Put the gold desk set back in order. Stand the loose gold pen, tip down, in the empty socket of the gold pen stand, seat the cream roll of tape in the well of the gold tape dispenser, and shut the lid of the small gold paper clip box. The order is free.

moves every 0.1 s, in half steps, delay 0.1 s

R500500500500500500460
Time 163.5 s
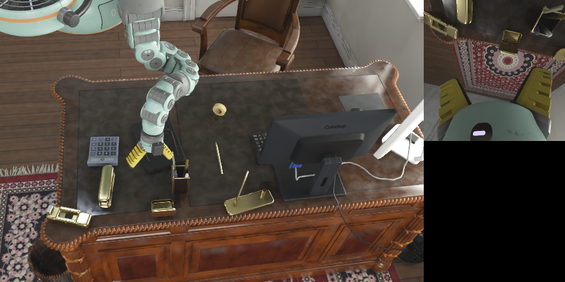C553 R475807457491597475588519543087e500763503

R499500496501500496460
R500500492501498489460
R503498479499498480500
R506500466499496473500e474498453
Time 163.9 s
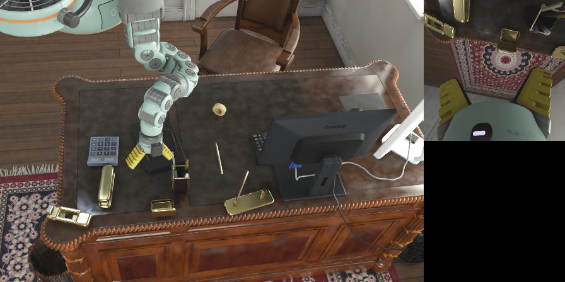C553 R475807455497597476589514544087e500762502

R509502456500496467460e464506447
R511504456499496465460e458510449
R516508459497494464460e458510457
R519512460495496464460e458512465
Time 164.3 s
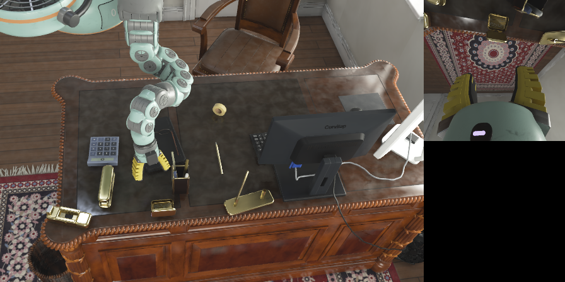C553 R477808447520595476589494546059e493763492

R522516465494496462460e458516472
R522518472494496462460e458522480
R523524476494496462463e460526488
R526528479493498463500e461532491
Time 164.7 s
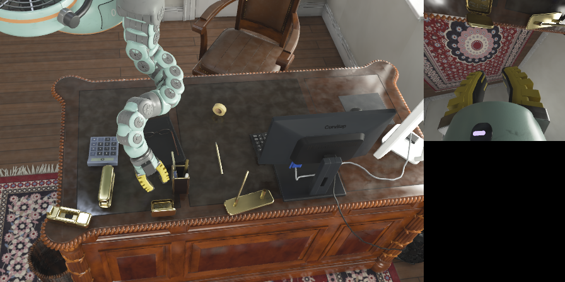C553 R482812440544586474583472549025e485766485

R527532483493498463500e464534495
R526538489493498465500
R521540493492500467500
R514538497493500473500
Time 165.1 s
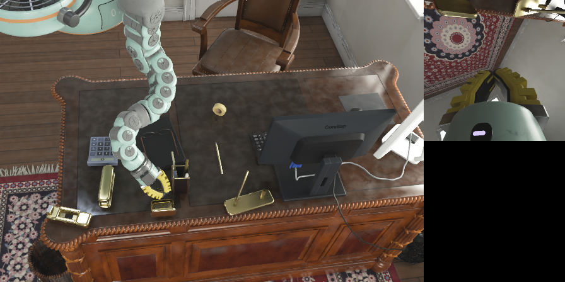C553 R487820436565570471572454552000e477773483

R506528500496500483500
hold
hold
hold
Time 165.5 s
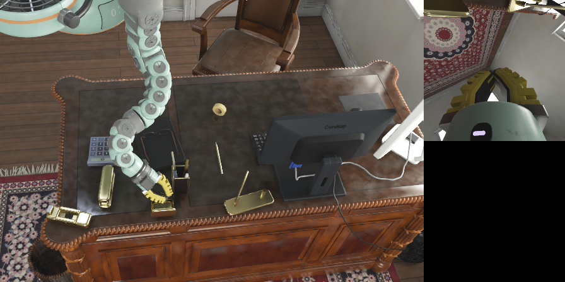C553 R489824436572562470567448553000e472778484

R500502500500500500500
R500506500
R500516500e498518500
R500532500e500534500
R500546500e500546500
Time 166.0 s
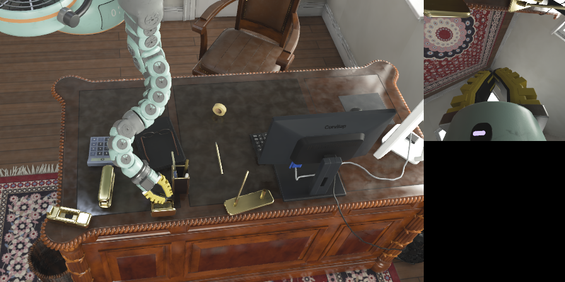C553 R489826436572562470567448553000e472780484

R500554500e496550501
R500550500e496546501
R500542500e498540500
R500538500e500538500
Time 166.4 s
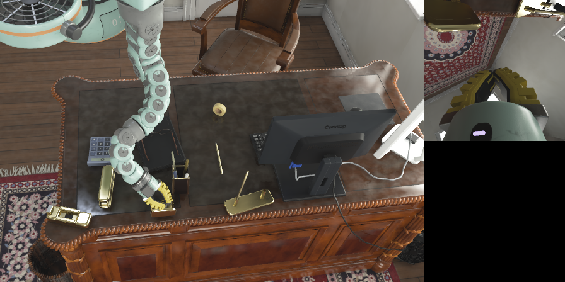C553 R489837436572562470567448553000e471789484

R500538500e502538500
R500540500e502542500
R500544500e500544500
R500540502e502542500
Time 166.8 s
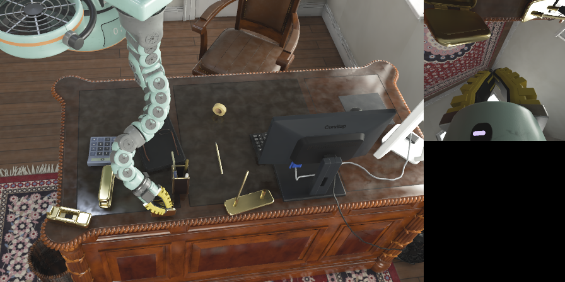C553 R489845436572562470567448553000e471798484

R500528500e506534499
hold
hold
hold
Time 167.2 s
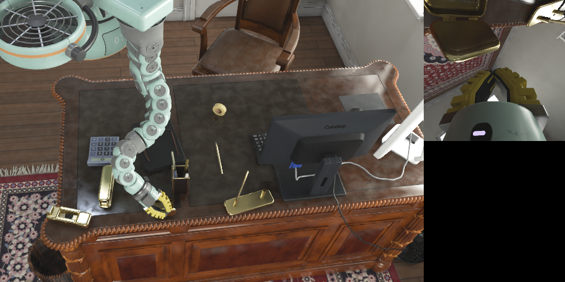C553 R489851436572562470567448553000e472805484

hold
hold
hold
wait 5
R504516501
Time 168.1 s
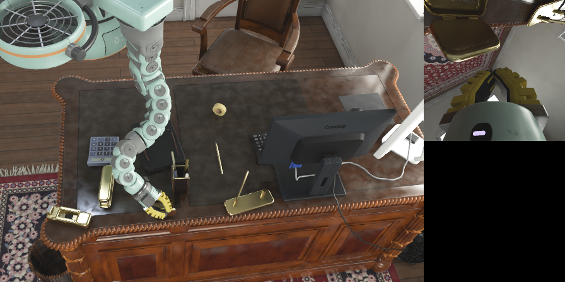C553 R489851436572562470567448553000e472804484

R509532502500500498500
R509538502
R507532502
R502522508
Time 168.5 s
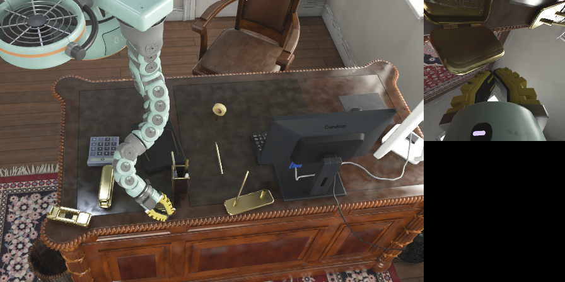C553 R490856436573561470566447554000e471807484

R501514518
R499504521
R498500523
R498498525
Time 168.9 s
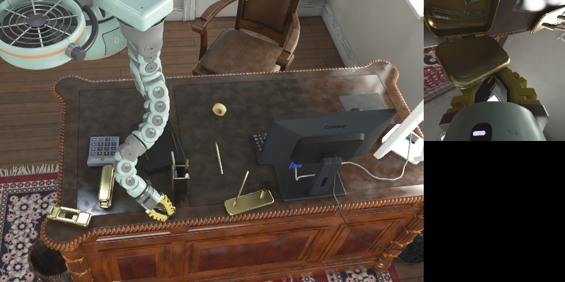C553 R490859439573561469566448553000e471809486

R500498523
R500498523
R498500523
R498504523
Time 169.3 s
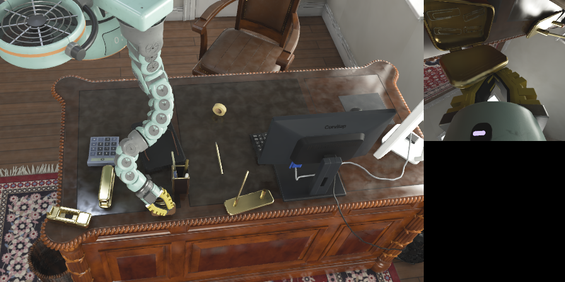C553 R490858444573561469567448553000e474809489

R499506521500498500500
R499508521
R497510521
R497512521
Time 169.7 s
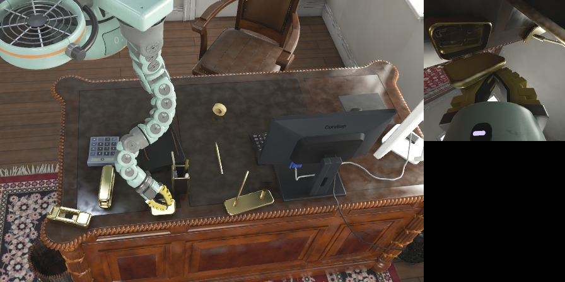C553 R489859448573561470566448554000e475810492

R497512521
R499512519500498500500
R498514517
R498514515
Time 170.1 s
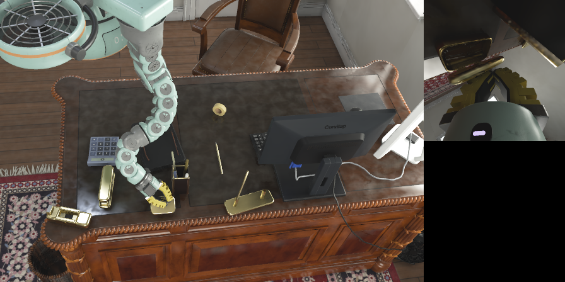C553 R489861453573561470566448554000e475811495

R498514515
hold
hold
hold
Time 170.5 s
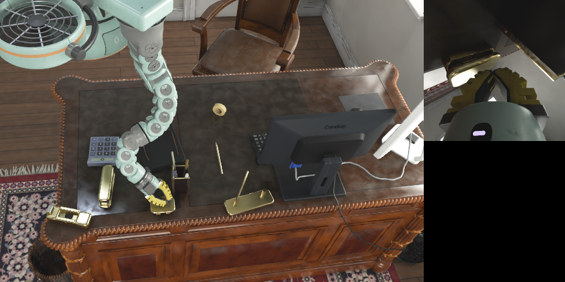C553 R488864456573561470566448554000e475813496

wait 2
R500502502
R500506502
R500506502
R499506502
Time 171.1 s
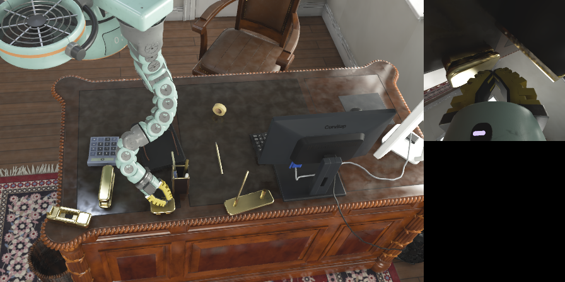C553 R488864456573561470566448554000e475813497

R499506502
R499506502
R500500500
hold
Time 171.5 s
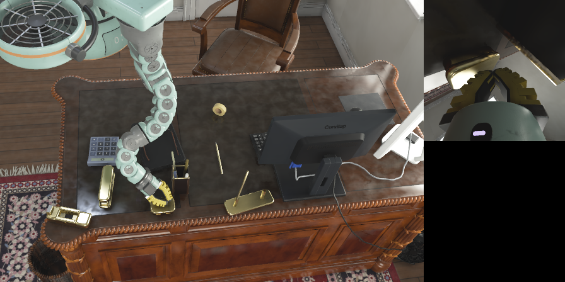C553 R488865456573561470565448555000e475814497

hold
hold
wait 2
R500478494500498500540
R503456489499498502540
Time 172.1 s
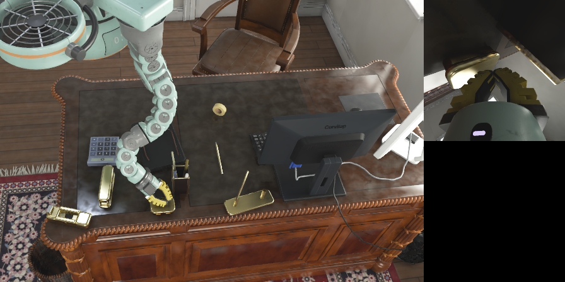C553 R488865456573561471566448554000e475813497

R513444484489492505540
R523444486480484509540
R540446488474478511536
R553450489472476511500
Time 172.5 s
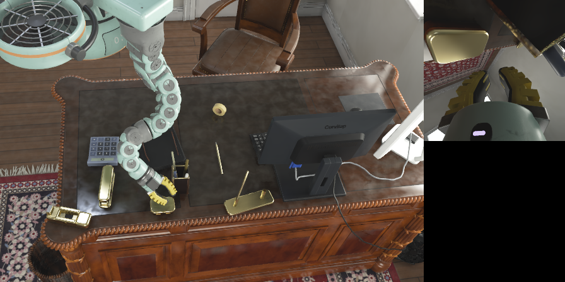C553 R491853453572562470564457564023e479808496

R560454493472476511500
R563456496470476512500
R566460502470478512500
R566462502470478512500e528496538
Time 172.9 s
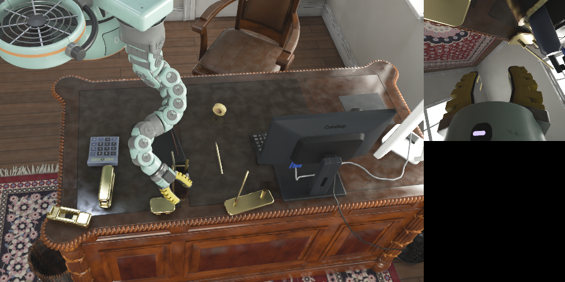C553 R503844452572562470554477581047e487803499

R565466504470476512500e520502538
R562466509470476512500
R561468511469478510500
R561472513470478512500
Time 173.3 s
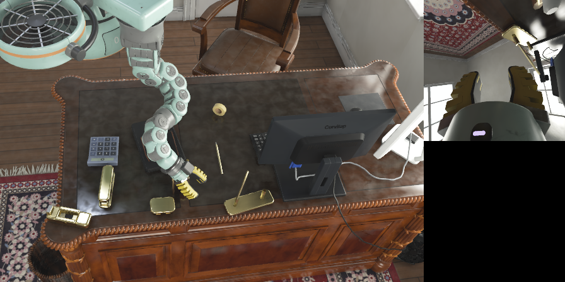C553 R516836453572562469540500592047e492802507

R558474516472478511500
R554474517470478512500
R551478522470476512500
R550480526470476512500
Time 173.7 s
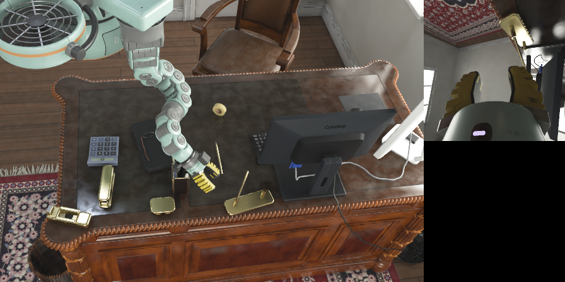C553 R528831457572562468523523595047e495801513

R548482527472478511500
R545484530472478513500
R541486533472476513500
R539486533472476511500
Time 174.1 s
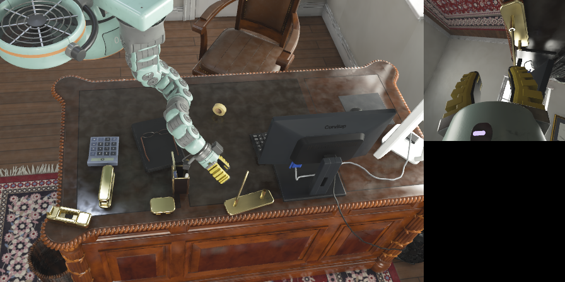C553 R538827462571562467504544590047e496802519

R538488536472478511500
R535490539470478512500
R531490542470476512500e483516521
R527494543472476511500e480516518
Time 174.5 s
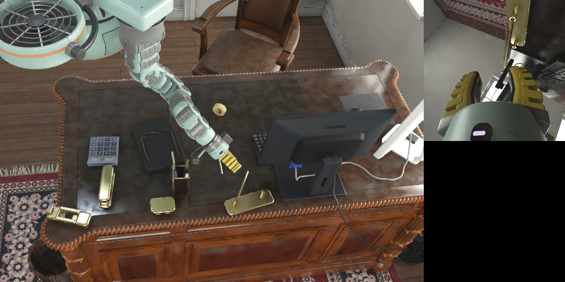C553 R545825470572561466484561577047e495803524

R526496545472476511500
R523496548472476511500
R519498551472476511500
R516500547474478511500
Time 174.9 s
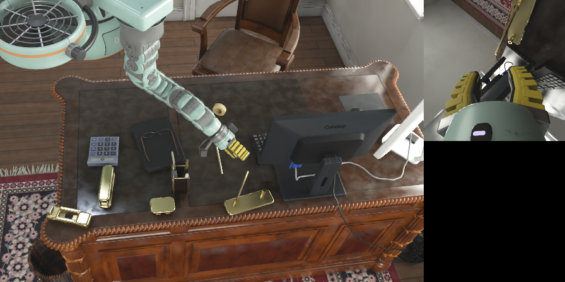C553 R550823480573560467466573559047e491806528

R510502532484486508500
hold
hold
hold
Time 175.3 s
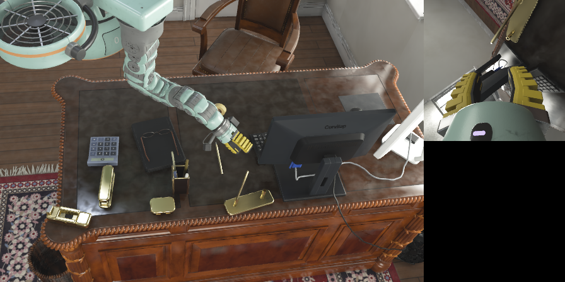C553 R552823485573560466458577548047e488807530

hold
R504502522489490505500
R508504546476482510500
R507508560470476514500
R505506561472476511500
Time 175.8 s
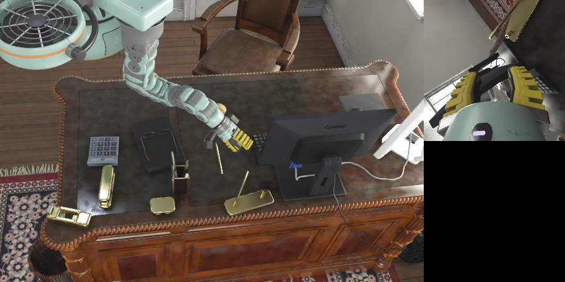C553 R553824489573560466453579539047e486808531

R503508561472476511500
R500510566472476513500e472510503
R496512567472476513500
R493514568472476513500
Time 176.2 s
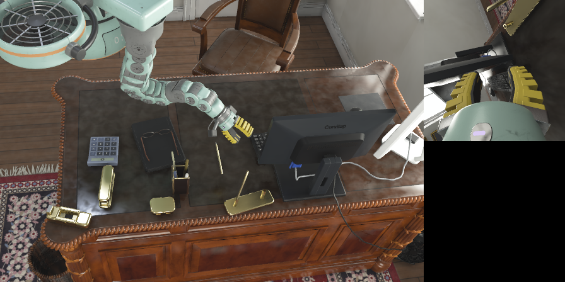C553 R553826503573560467441579513047e480810533

R489518571472476513500
R486518574472476513500
R482520575472476513500
R480522575472476513500
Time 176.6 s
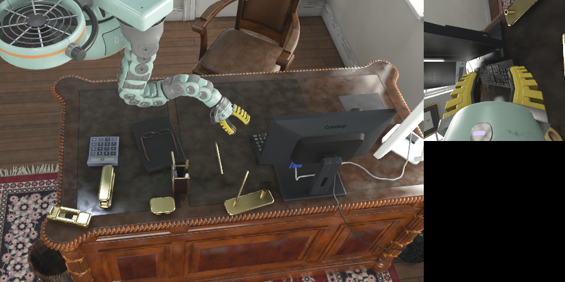C553 R551829517573560467434573486047e474812534

R478524576473476515500
R477526578473476515500
R473528581473476515500
R469532580473476515500
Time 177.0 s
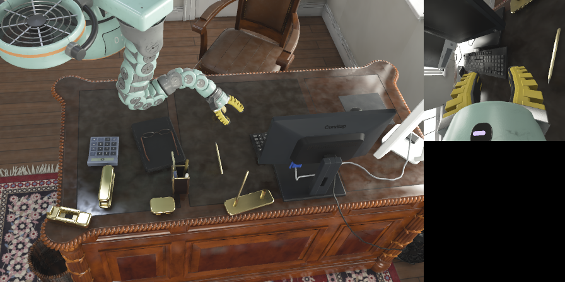C553 R546833533573560468432561460047e471814536

R467530583474476513500
R463534582473476515500
R461536582473476515500
R463540580473474515500
